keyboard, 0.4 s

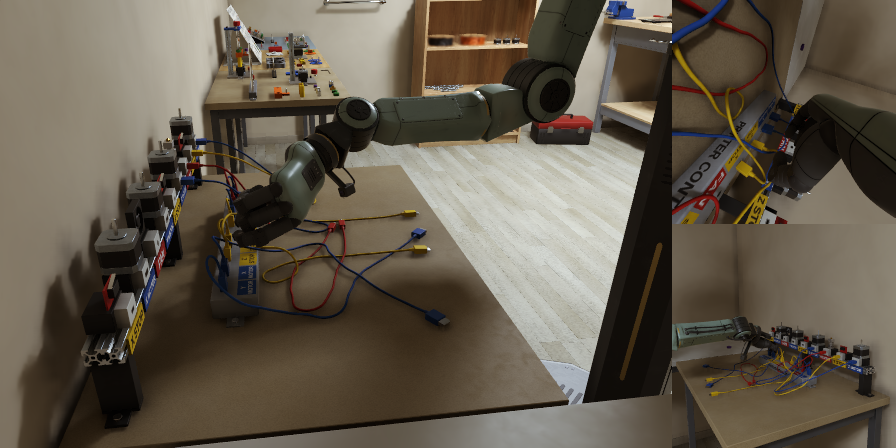R -157 345 709, -91 41 -11, 13 4 -99, 16, tips 25 32 129, 22 83 131, 8 53 89, -13 48 80. Base. Camera 434, 0 43 90, 100 1 0

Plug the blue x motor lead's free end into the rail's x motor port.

> d18 r16 w3 x9 thumb -1 4 -1 index 1 -9 -1
